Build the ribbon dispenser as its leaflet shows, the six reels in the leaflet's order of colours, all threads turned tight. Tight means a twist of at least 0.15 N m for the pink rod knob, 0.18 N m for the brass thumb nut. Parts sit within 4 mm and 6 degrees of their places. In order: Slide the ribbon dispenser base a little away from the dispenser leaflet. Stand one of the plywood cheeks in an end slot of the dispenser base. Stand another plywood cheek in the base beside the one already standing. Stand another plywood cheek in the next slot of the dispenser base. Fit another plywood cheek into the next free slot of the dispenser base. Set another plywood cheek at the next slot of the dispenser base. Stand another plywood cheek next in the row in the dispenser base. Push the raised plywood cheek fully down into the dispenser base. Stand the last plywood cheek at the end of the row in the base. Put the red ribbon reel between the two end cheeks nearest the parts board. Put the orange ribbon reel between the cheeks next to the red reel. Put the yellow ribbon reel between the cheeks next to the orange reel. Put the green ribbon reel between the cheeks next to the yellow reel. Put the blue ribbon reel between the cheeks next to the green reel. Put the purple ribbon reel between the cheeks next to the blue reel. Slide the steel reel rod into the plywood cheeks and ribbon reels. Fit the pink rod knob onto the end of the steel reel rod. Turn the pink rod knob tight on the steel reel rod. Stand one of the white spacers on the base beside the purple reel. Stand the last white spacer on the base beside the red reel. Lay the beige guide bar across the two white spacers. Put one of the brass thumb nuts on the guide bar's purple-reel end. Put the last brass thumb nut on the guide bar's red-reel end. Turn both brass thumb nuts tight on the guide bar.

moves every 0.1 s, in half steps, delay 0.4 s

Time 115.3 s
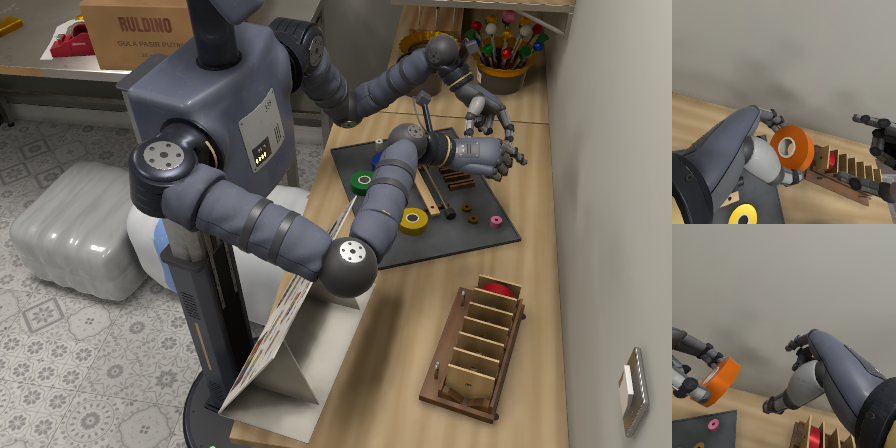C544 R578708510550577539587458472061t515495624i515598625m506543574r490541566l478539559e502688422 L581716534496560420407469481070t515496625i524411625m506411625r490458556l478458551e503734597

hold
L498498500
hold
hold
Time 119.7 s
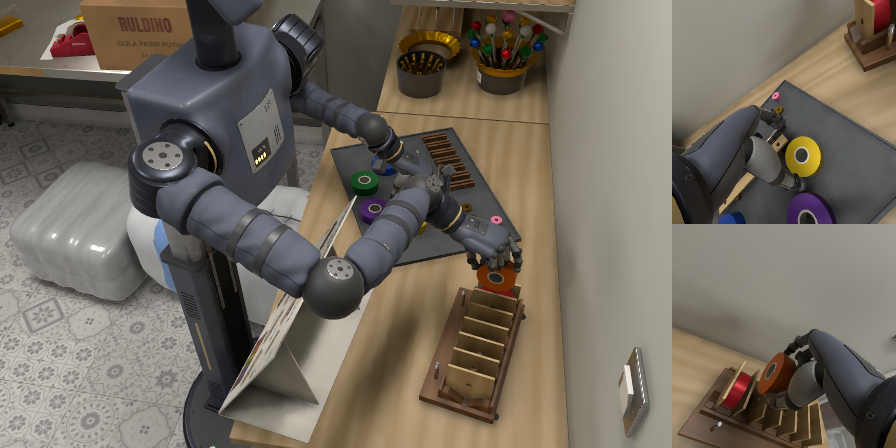C544 R574741467525596491589473463045t515505625i515586625m506545563r490543556l478542551e497688412 L542770548500600499400500507092t515507624i524400625m507400625r490460566l478461559e465726612

hold
hold
hold
R502514498
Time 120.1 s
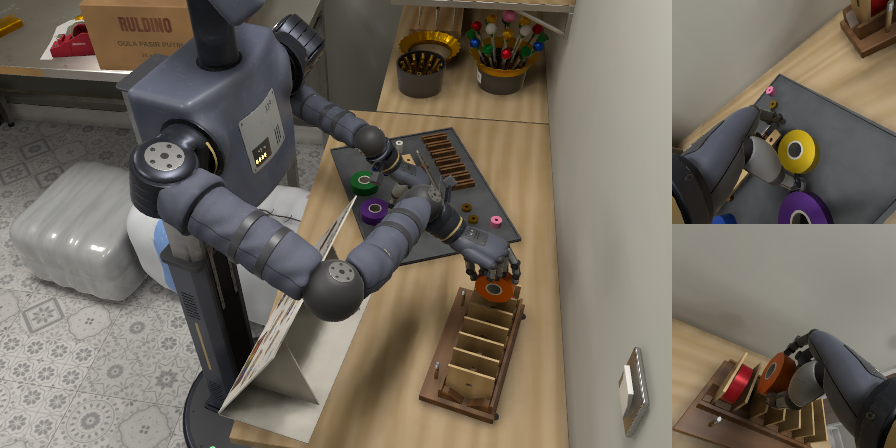C544 R574746466524597490589474463045t515505625i515586625m506545563r490543556l478542551e497690413 L542775548500600500400500508092t515507624i524400625m507400625r490460566l478461559e463726611

R503532497500498500500 L500502500
R501556496e496524509 L500514500
R500570498e495530513 L500526500t500494500i500504500m500504500
R500572500e496534518 L500530500i500505500m500505500
R500562500 L500530500t500494500i500505500m500505500
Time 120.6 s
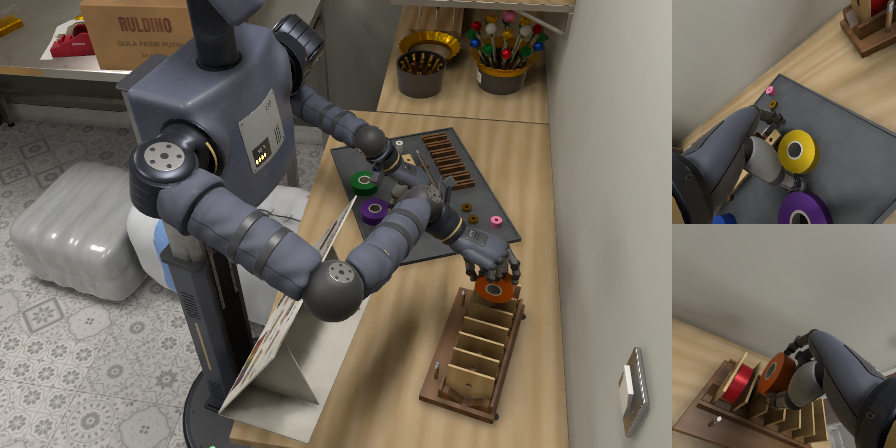C544 R574747466524597490589474463045t515505625i515586625m506545563r490543556l478542551e497691413 L542775548500600500400500508092t515507624i524400625m507400625r490460566l478461559e463727611

R500548500 L500518500t500494500i500504500m500505500
R498536500t500512500i501489500 Lt500494500i500505500m500505500
R498520500t500504500i500496500 Lt500494500i500505500m500505500
Rt500499500i500501500 Lt500494500i500505500m500505500
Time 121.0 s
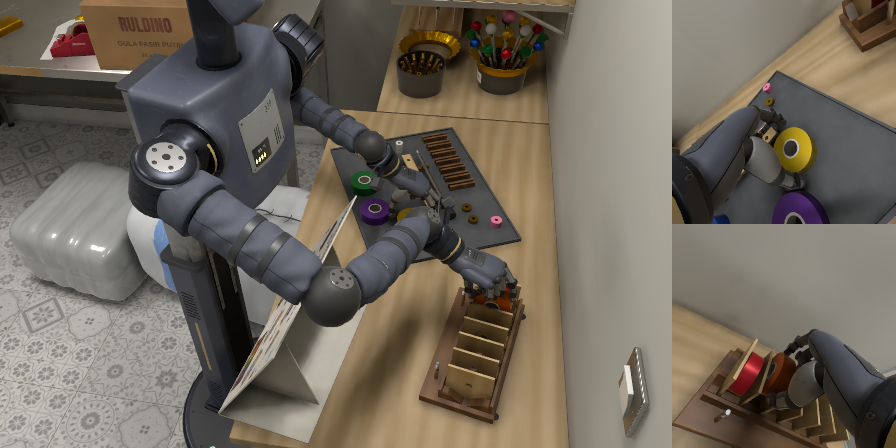C544 R574761465524597490589474463045t515505625i515586625m506545563r490543556l478542551e495697415 L542780548500600500400500508084t515502624i524404626m506403625r490460566l478461559e462727610

Rt500498500i500502500 Lt500499500i500499500m500501500
Rt500497500i500503500 Lt500493501i500502501m500502500r500500499
R500500500t500496500i500504500 Lt500487500i499505500m500504499r500500497l501500498
R500498500t500494500i500508500m500499505r500500503l501498502 Lt500483500i499509500m500507499
